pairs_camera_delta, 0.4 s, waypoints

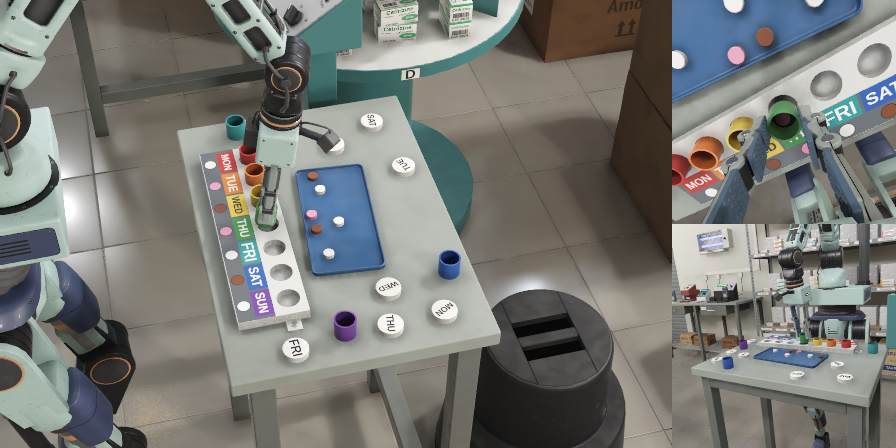R -111 -33 1825, -15 70 69, -2 70 -71, 34. Camera 1329, -1 -71 -71

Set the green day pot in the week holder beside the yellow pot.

position x=+1 y=+3 z=+2 rotation rx=+0.1 ry=+0.1 rz=-0.1 grip=-6
